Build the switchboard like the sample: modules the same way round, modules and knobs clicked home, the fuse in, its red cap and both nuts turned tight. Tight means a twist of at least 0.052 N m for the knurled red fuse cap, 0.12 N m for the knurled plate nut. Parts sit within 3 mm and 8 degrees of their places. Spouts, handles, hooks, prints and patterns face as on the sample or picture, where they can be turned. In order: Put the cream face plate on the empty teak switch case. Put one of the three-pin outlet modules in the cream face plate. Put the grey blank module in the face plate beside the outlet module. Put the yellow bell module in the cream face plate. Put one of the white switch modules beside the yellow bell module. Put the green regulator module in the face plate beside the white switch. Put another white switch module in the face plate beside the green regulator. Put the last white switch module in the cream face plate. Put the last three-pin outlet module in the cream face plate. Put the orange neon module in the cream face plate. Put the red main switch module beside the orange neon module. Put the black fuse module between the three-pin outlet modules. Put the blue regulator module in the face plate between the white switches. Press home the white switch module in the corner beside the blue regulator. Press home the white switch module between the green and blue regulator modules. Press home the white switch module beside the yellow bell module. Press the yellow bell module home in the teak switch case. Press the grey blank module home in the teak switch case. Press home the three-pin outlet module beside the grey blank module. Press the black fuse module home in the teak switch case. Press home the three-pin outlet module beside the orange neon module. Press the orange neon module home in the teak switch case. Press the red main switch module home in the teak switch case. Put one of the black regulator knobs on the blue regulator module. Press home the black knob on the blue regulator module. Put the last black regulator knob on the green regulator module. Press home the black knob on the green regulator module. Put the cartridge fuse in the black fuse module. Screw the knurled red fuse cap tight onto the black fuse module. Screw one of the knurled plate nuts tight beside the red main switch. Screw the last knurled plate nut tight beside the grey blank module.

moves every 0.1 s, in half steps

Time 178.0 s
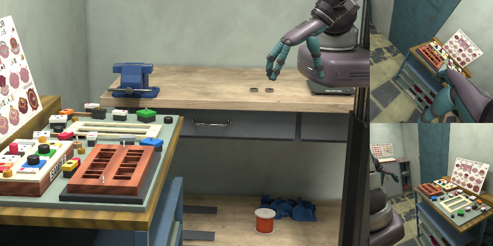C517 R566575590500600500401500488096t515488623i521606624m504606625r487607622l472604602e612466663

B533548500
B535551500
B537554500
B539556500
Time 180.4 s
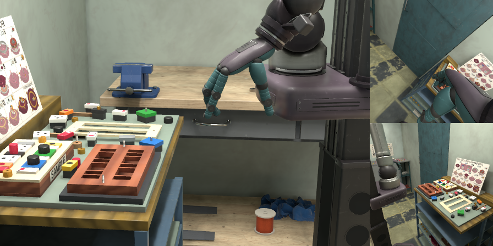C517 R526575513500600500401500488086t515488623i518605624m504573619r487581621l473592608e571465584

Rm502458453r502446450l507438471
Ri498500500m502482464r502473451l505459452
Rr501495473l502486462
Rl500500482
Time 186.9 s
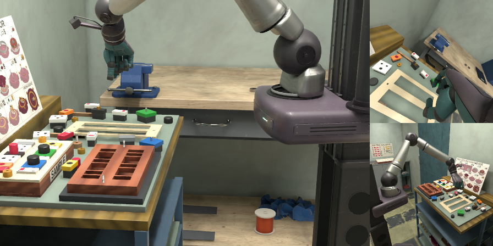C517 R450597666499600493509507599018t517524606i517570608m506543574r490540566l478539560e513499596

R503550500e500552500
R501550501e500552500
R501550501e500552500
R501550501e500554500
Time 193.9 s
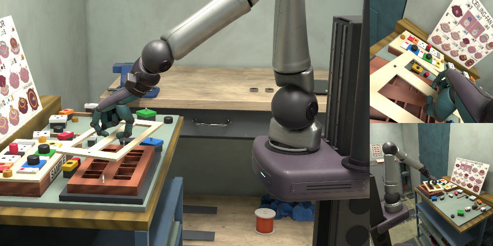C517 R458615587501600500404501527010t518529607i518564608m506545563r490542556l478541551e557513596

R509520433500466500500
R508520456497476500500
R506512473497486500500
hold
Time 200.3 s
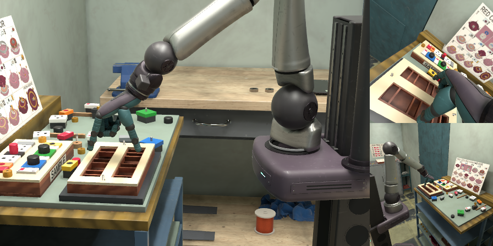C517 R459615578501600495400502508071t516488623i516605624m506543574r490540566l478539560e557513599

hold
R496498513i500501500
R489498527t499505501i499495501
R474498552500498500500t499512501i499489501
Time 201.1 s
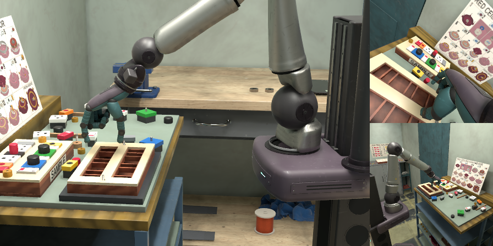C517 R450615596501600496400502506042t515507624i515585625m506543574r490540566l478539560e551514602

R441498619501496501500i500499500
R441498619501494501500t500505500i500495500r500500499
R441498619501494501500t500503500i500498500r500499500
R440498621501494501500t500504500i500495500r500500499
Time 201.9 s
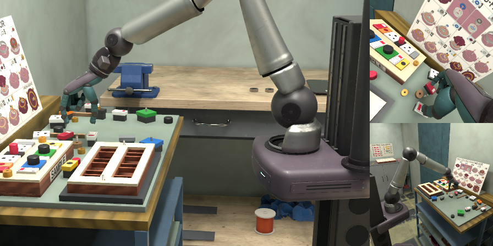C517 R428615636501600498400501500036t515512624i515582625m506543574r490540567l478539560e532521621

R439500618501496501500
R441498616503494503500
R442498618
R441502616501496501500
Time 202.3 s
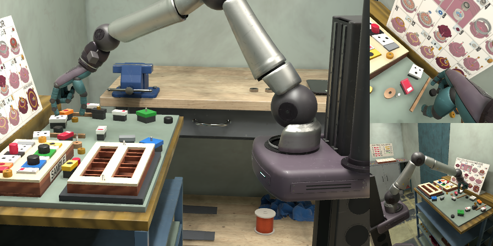C517 R418615656501600499400501497036t515512624i515582625m506543574r490540567l478539560e523529632

R442506615501496501500
R445518609501496501500
R451528599501496501500
R463530574
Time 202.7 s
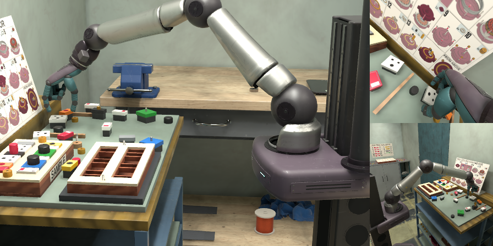C517 R408619674501600499400501495036t515512624i515582625m506543574r490540567l478539560e513542642

R476526551501498501500
R488514525
hold
R500500503
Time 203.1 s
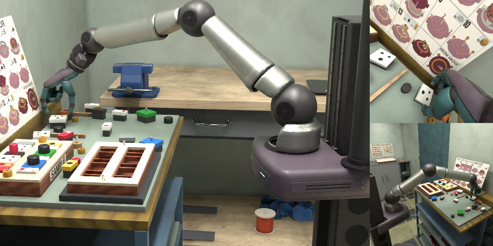C517 R405622679500600500400500494036t515512624i515582625m506543574r490540567l478539560e510548646

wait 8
R503496497
hold
hold
hold
R503504497
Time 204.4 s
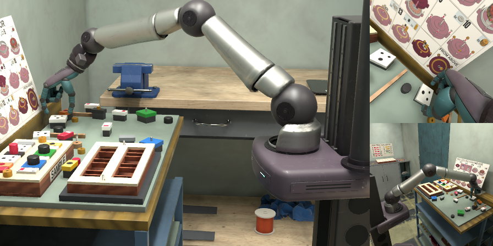C517 R405622679500600500400500494036t515512624i515582625m506543574r490540567l478539560e510548646

R504510496
R504516496
R503518497
R503516500
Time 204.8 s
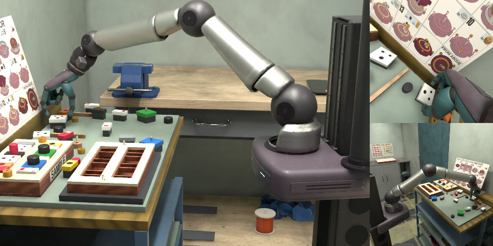C517 R406624679500600500400500494036t515512624i515582625m506543574r490540567l478539560e510549647

R503512500t500505500i500495500
R501508499
R501504499i500495500
Rt500504500i500495500
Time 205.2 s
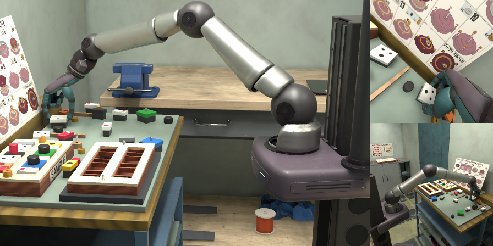C517 R406626679500600500400500494030t515516624i515578625m506543574r490540567l478539560e509549647

Rt500502500i500497500r500500499
Rt501509499i501491499m500500498r500500498l500500498
Rt501515498i502485498m500500497r500500497l501500497
Rt501517497i502484497m500500497r500500497
Rt501518497i502482497m500500497r500500497l501501497
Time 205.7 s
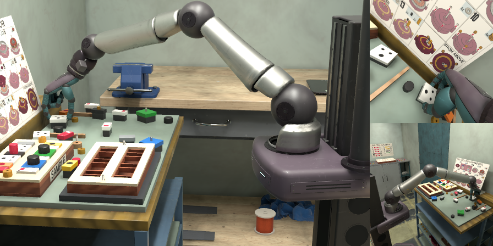C517 R406626679500600500400500494027t515517624i515576625m506543571r490540563l479539557e509549647

R503494497t501518497m500500497r500500497
R503482497m500500497r500500497l501501498
R505462491501504501500m500500497r500500497l500500498
R513438480501510501500
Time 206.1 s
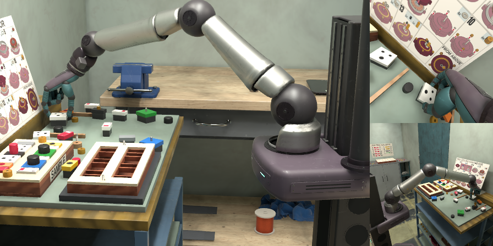C517 R406623678500600500400500495027t515517624i516576626m506543567r490540560l479540554e510548646

R525430455500524500500m500500497r500501497l500500498
R540436429500540500500
R552456401500554500500
R562476386500562500500m500501498r499501498l500501499
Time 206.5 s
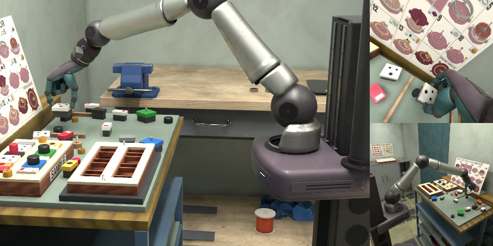C517 R412613666500600500402500519027t515517624i516576626m506543565r491541558l479540552e516535633

R566488382500566500500
R566494382500568500500
R566496382500568500500e539470349
R566498382500570500500t502518496m500501499r500502499l500501499e543482363
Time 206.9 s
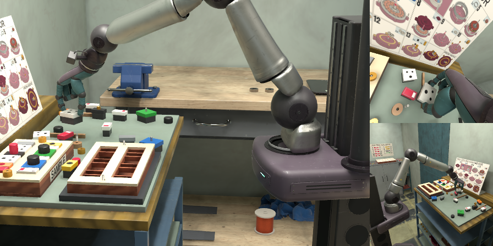C517 R423613645500600499417500555028t515517624i516576626m506544563r490542556l478541551e523525606

R568498380501570499500e542494370
R566498379501570499500
R566496379503572500500
R566496379503572500500
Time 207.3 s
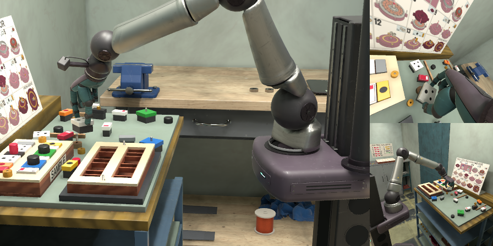C517 R434613625499600499446500584028t515517624i516576626m506545562r490543556l478542551e530525585

R567498378501572499500
R567498378501570499500
R566500379501568499500
R562502386500566497500
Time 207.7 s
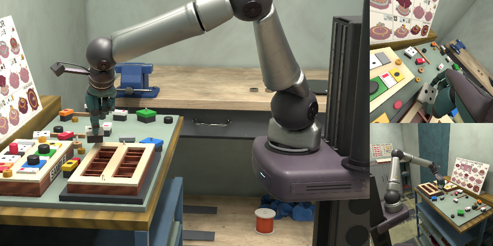C517 R445612604498600500484500599028t516517624i516576626m506545562r490543556l478542551e536528570

R553504402500556497500
R540510426500542497500
R526512453500526497500
R513510477500514497500
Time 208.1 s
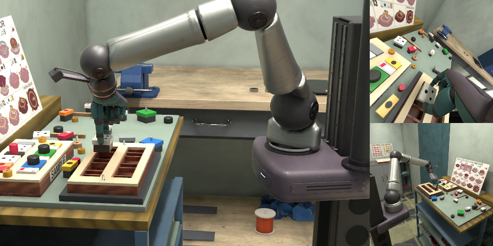C517 R452614592499600500508500600028t516517624i516576626m506545562r490543556l478542551e537532563

hold
hold
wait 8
R502498504
hold
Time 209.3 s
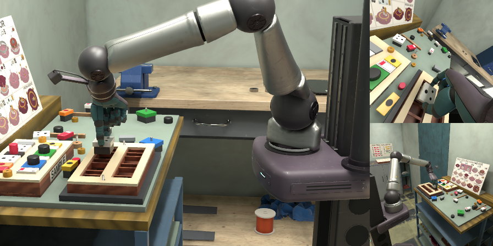C517 R452614591500600500509500600028t516517624i516576626m506545562r490543556l478542551e536533562

hold
R503502503
R503506503501500501500
R503510503
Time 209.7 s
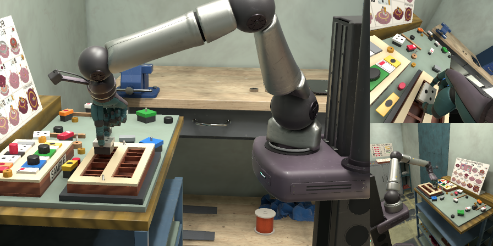C517 R452615592500600500509500600028t516517624i516576626m506545562r490543556l478542551e536533562

R503512503
R503510503
R501510501
R501508501
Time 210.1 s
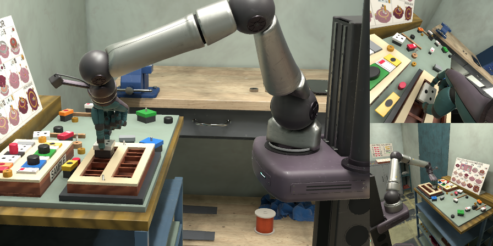C517 R452617592499600501509499600028t516517624i516576626m506545562r490543556l478542551e536534561

R503508503
R503506503
hold
hold
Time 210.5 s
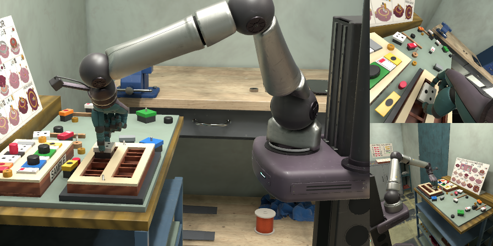C517 R452618592499600501509499600028t516517624i516576626m506545562r490543556l478542551e535534561

hold
R501504501
R501508501t501513498i501486497
R500510503t500505500i500495500
Rt500499500i500501500
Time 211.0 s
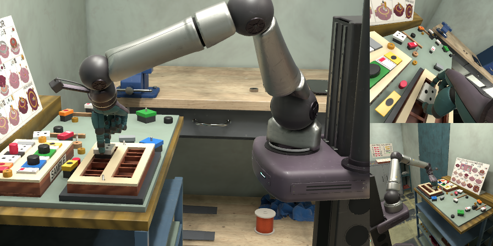C517 R452619592500600501509499600029t515517624i515576626m506545562r490543556l478542551e535535560

R503502503t500497500i500503500
R503500503t500495500i500505500
Rt500495500i500506500m500499505r500498504l500498504
R501496501t500497500i500504500m500498507l500499503
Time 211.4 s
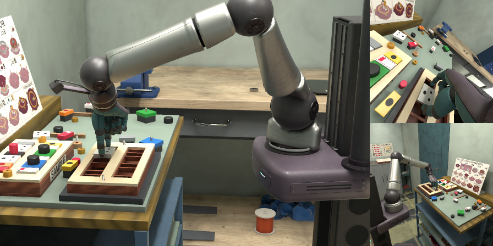C517 R452620592499600501509499600036t515512624i515581626m506545563r490543556l478541551e535535560

R500488503i500501500m500499508r500498507l501498506
R502476504500496500500t500502500i500500499m500499508r500499508l501499506
R505464515500486500500t500507500i500495500m500500504r500499505
R508458526500470500500t500502500i500497500m500500503r500500503
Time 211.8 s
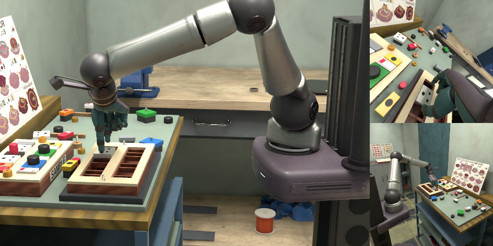C517 R452617592500600501507499600034t515513624i515582625m506543573r490540565l479539559e536533562

R511464548500446500500t500506500i500494500m500501500
R516478566500426500500t500499500i500501500m500500501
R521490581500404500500i500501500
R523498588499394499500t500497500
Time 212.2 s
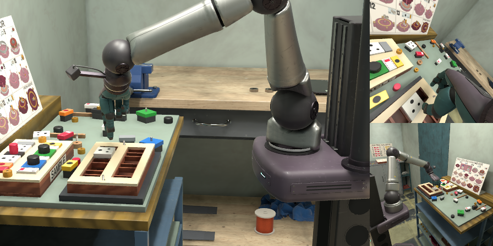C517 R454612602499600501468499595031t515515624i515579625m506544574r490541566l479539559e546523572

R524500587500392500500
R523502582500396500500
R519502571500410500500
R514504559499428501500
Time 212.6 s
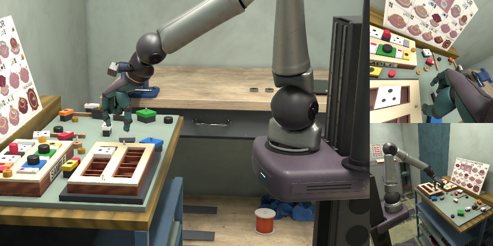C517 R458613616501600500420501560033t515514624i515579625m506543574r490541566l479539559e556514593

R512506546500444503500
R511508542500452503500
R510508539501454501500
R510512539500454500500
